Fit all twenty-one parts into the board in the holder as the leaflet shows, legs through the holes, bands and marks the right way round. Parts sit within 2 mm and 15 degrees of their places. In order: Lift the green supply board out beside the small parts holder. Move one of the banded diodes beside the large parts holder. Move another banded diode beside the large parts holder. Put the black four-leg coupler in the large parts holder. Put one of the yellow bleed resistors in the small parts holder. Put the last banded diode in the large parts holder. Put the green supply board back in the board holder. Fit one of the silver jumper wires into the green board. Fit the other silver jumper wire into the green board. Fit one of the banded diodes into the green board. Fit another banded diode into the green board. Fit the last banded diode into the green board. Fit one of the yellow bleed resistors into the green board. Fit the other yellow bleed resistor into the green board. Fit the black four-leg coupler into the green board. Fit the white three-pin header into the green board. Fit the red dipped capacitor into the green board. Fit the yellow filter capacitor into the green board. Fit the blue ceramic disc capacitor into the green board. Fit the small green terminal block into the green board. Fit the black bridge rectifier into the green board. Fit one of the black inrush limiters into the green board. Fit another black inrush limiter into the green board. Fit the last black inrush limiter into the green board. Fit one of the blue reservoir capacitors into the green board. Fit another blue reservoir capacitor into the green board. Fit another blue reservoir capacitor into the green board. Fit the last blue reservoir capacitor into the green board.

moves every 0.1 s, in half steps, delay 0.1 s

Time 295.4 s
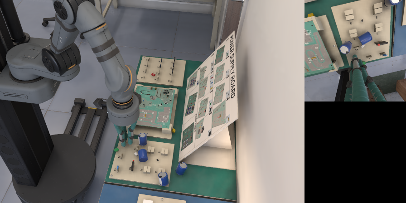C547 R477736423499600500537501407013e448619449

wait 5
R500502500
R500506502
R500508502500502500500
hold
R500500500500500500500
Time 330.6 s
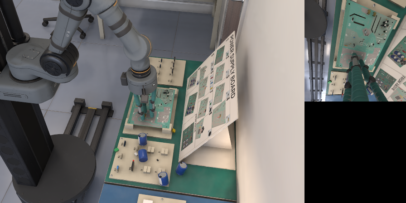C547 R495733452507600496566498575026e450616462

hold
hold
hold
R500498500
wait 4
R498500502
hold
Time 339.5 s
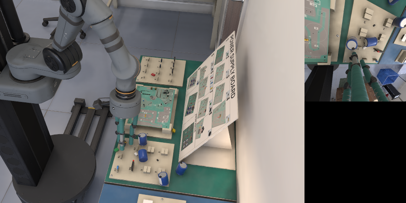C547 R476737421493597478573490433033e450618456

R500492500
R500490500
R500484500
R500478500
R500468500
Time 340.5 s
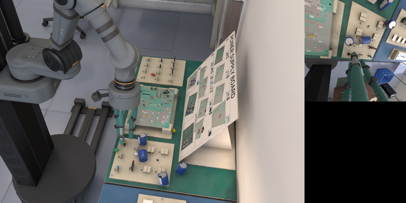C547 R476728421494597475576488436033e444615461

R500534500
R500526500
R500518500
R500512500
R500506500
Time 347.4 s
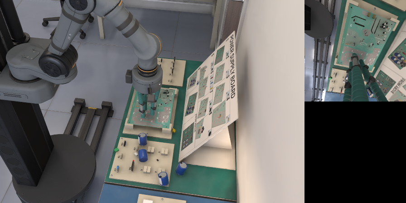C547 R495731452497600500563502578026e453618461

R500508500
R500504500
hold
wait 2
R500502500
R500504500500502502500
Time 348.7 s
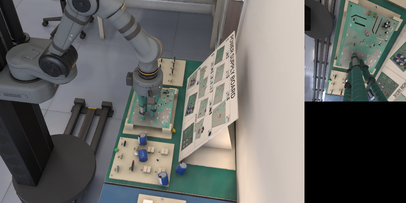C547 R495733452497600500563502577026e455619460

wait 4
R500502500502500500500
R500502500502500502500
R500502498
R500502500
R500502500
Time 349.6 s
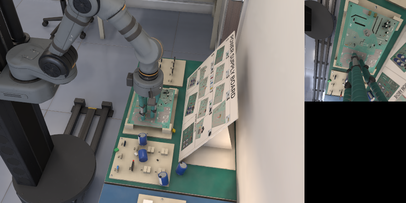C547 R495734451496600501563502577026e455619460

R500502500
R500502500
hold
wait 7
R500500500500500500504
hold
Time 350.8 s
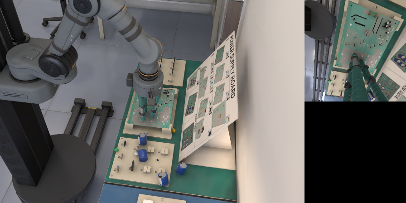C547 R495734451496600501563502577026e455620459

hold
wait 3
R500498500
R500496500
R500492500
R500490500
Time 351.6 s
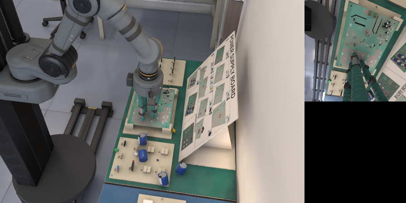C547 R495734451496600501563502577030e455619460

R500486500500502500500
R500484500500506500500
R500484498500512500500
R501486496500518500500
R501486492498524500500
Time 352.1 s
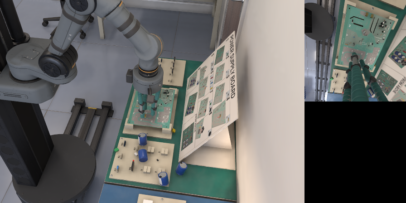C547 R495730451496600501567502574030e453618460

R502488488498528500483
R504490485500532500500
R504492483500536500500
R503494481498536500500e504500501
R505496479498536500500
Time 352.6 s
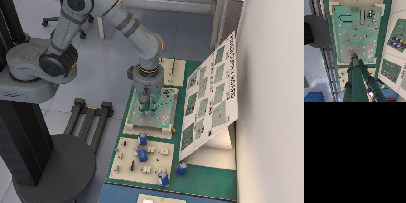C547 R496727448497600502585502552018e452618459

R505498479498536500500
R505500477498534500500
R505500475498534500500
R505500477498536500500
R505500475498536500500
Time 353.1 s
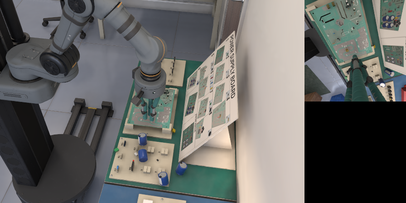C547 R497726442497600501598503520013e454619457

R505500475498536500500
R505500475500536498500
R507500475500534498500
R506500473498534500500
R507500475498536500500
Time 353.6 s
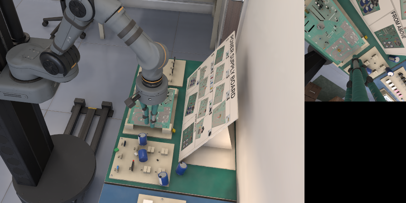C547 R499726435497600501599503486013e455620454

R505500477498536500500
R505498475498536500500
R506500473500536500500
R506502473500534498500
R505500475498534498500
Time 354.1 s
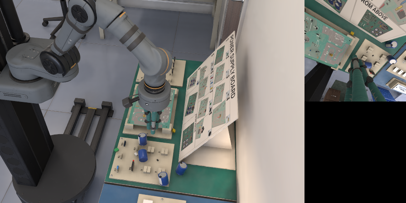C547 R501726428497600501588503453013e457622451

R505498475498536500500
R507500475498536500500
R506502473500536500500
R505500475500536500500
R505500475498534498500
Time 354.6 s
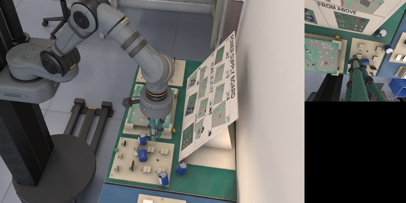C547 R502726421498600501567502426013e459625447

R505500477498534498500
R505500477500536500500
R507500475500536500500
R507500475498534500500
R505500477498536500500
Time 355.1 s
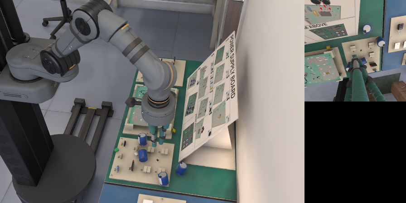C547 R504726414498600501538502407013e460627443

R505502479498536498500
R503506479500534498500
R505508481500534498500
R504510483500532500500
R504512487500530500500
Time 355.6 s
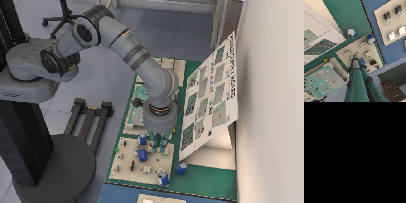C547 R505727408499600501504501400013e462630440

R503514490498528500500
R503514492498524500500
R501516494500520498500
R499518496500516498500
R498512498
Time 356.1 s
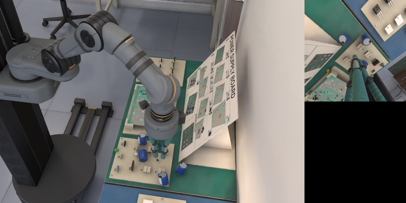C547 R506731406499600501479501402013e464633438

R500504502500502500500
hold
hold
R500514498
R500528500
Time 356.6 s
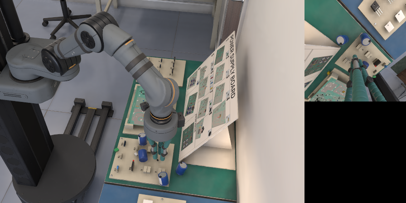C547 R506733406499600501476501403013e464634438

R500526500
R500518500
hold
R500502500
hold
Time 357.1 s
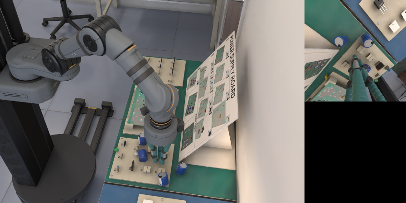C547 R506738405499600501476501403013e465636437

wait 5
R500500502498502500500
R498502502
R498506502
R500510500
R500510500
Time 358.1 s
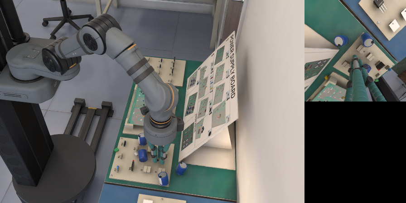C547 R506739406499600500475500403013e466636437

R500508500
R500506500
R500504500
R500500500
hold
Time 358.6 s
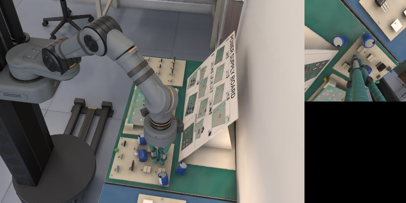C547 R506740406499600500475500403013e466636437

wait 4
R500502500
hold
hold
R500502500500500500487
hold
hold
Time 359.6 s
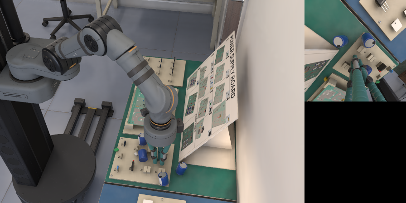C547 R506740406499600500475500403009e466636437

hold
hold
hold
hold
hold
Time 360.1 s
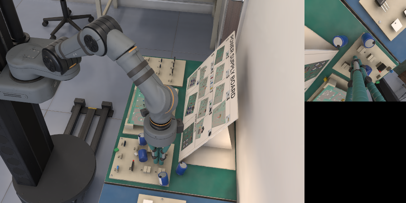C547 R506741406499600500475500403006e466636437

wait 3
R500498500
R500496500
R500494500
R500492500
R500490500
R500484500
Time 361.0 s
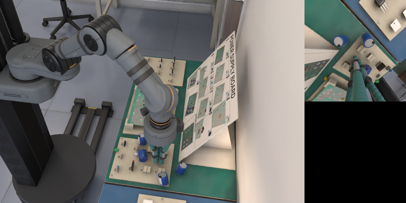C547 R506739406499600500475500403006e466636437

R498476500500502500500
R488466500500506500500
R476462501500508500500
R452470505500512502500
R432484507500518502500
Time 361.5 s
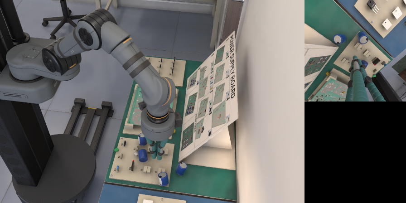C547 R503732406500600499471499404006e462631439

R424494506502518502500
R422498507502518502500
R428500504500516502500
R436502505500514502500
R448510505500514502500
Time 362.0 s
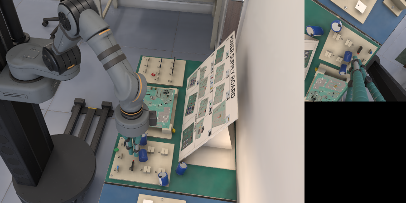C547 R484729407500600500456500410006e450622443

R458518504500512500500
R474524502500508500500
R488526500500506502500
R496522501
R500516500
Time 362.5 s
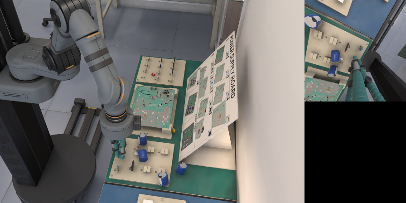C547 R474734408499600500447500415006e447621442

hold
hold
hold
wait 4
R502502500
R502504500
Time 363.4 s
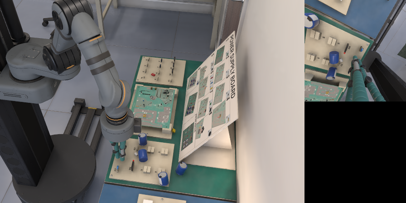C547 R474736408499600500447499415006e447622441

hold
hold
hold
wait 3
R500502500500500502500
R500502500501500504500
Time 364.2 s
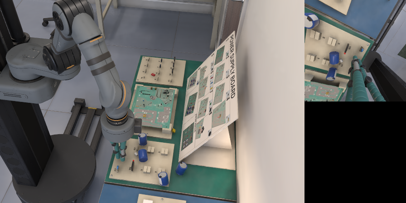C547 R474737408499600500447499415006e448622441

hold
hold
hold
R498500500500500500510
R500500500500500500506
hold
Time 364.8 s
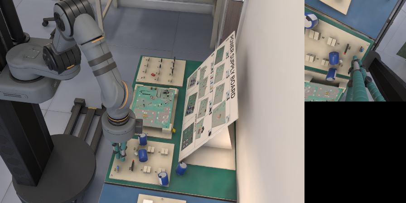C547 R474737408497600500448499415006e448623441

hold
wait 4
R500498500
R500496500
R500492500
R500490500
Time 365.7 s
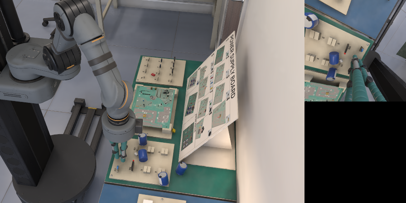C547 R474737408497600500447499415012e448623441

R500488500502500498500
R500484500503502495500
R500486500505504489500
R500490500508506485500
R500492500511508480500
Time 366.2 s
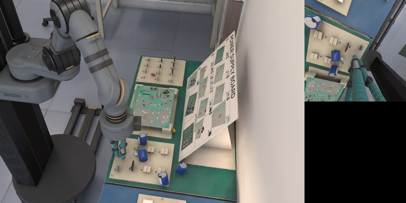C547 R474733408501600502446503416012e445621441

R500492500515510476506
R498492502517510474500
R498492500516510472500
R498494500518512471500
R498496500520512471500
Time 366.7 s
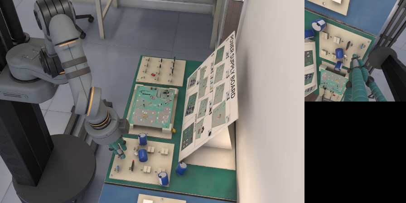C547 R474731408524596515442526423018e436619435

R498496500520510471500
R498496500520510471500
R498498500521510473500
R496498501521510473500
R496496501522508473500
